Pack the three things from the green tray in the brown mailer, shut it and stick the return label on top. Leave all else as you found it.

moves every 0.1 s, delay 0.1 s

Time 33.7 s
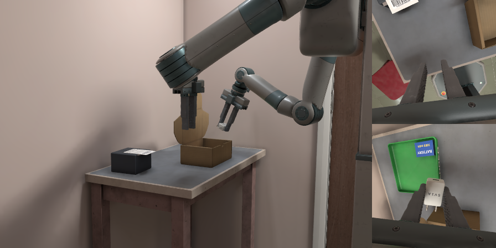C508 R544571734466592519567537436033e623545672 L502556629500600500562500578030e494500545

R492500423503491498500
R479500425503492498500e496502459
R470500427502492498500e489500463
R465499429502492498500e487498472
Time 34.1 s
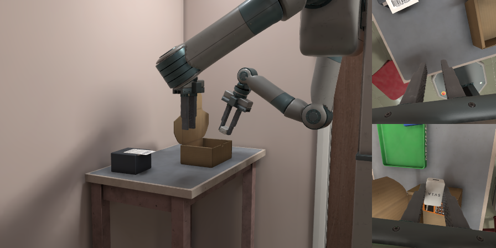C508 R540572707467592519574538444033e627547654 L502556628500600500562500578030e494500545

R464499430502492498500e485497475
R465499432502492499500e485496477
R467499437502492499500e486497487
R473499448502494500500e489498496
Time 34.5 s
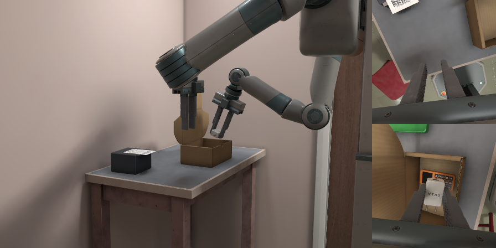C508 R530572689467593519579537451033e624546648 L501556629500600500562500578030e494500545

R480499462501495500500e491499500
R489499478e494499501
hold
hold
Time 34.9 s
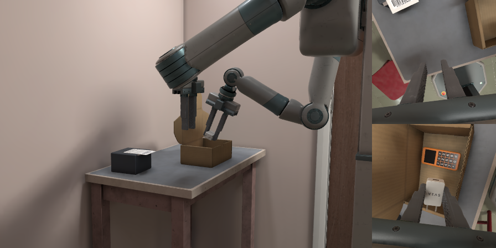C508 R524572677467593519581538455033e621546646 L501556628500600500562500578030e494500545

R501499499500500500500
hold
hold
hold
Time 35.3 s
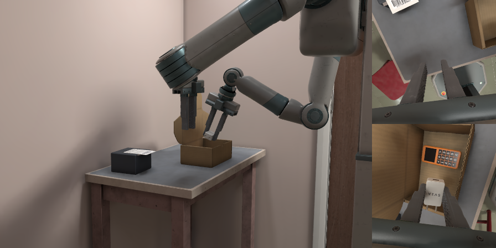C508 R523572677467593518581538456033e621546646 L502556628500600500562500578030e494500545

hold
hold
R501499502
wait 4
R503509500498500497500
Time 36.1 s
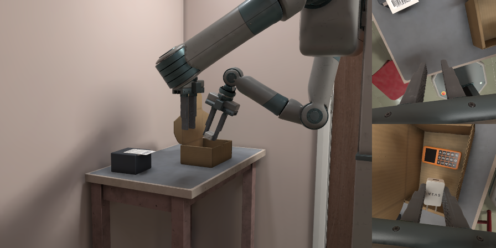C508 R523572677467593518581538455033e621546646 L501556628500600500562500578030e494500545

R504518500496499494500
R504529500494499489500
R503535500492499485500
R502538500490500482500
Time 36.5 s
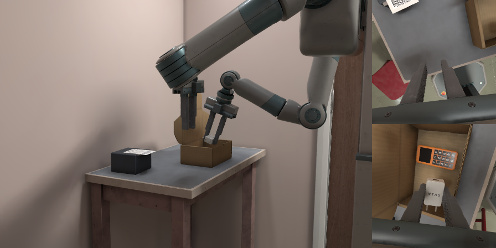C508 R524578677473595515584530455033e619545647 L502556628500600500562500578030e494500545

R501537500489500481500e464491516
R502533500490500482500e468492523
R502527500492500485500e475493528
R502522501495500490500e484495523
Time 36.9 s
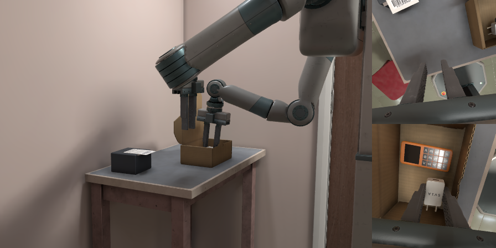C508 R524589677493600504588508453033e609543651 L501556628500600500562500578030e494500545

R502518501497500494500
R501516500498500498500
R502514500
R501510500
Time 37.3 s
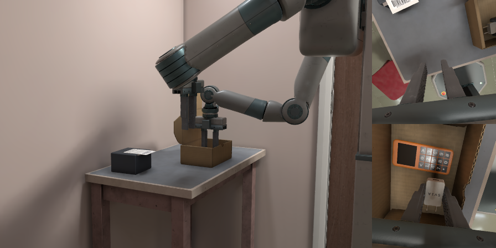C508 R524595677500600500588500453033e606542656 L502556629500600500562500578030e494500545

R501506500500500500510
R501502500500500500508
hold
hold
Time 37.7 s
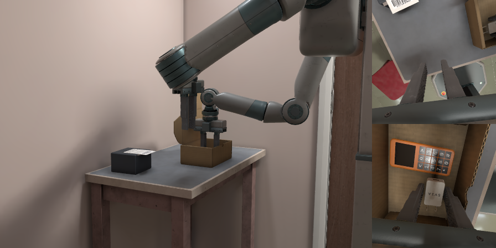C508 R524598677500600500588500453041e606542656 L502556628500600500562500578030e494500545

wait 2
R501490501502500504500
R501479501504500508500
R500465502507500513500
R500454503509500517500e527508494
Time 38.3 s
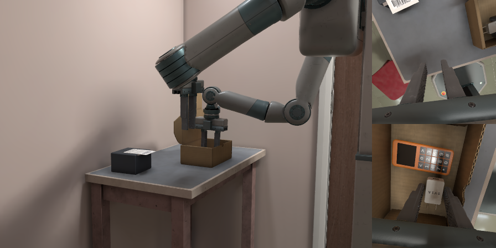C508 R524594677496600502588505453041e608543655 L501556628500600500562500578030e494500545

R502446506511500520500e532508496
R505443511512500521500e534508500
R514451525510500518500e535507509
R524464540507500513500e535506520
